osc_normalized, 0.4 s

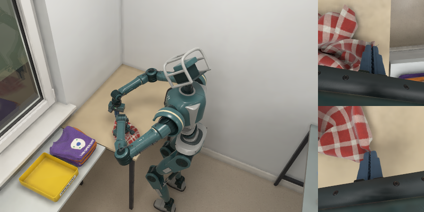R 499 62 74, 1 -1 -100, 97 24 1, 2. L 354 240 75, 0 1 -100, 32 95 1, 2. Base. Camera -294 1312 1649, 25 -67 -70, -91 -42 7

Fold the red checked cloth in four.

[0.000, -0.178, 0.313, -0.005, 0.002, -0.067, 1.00, 0.074, -0.067, 0.314, 0.002, 0.006, -0.333, 1.00, 0.000, 0.000, 0.000]
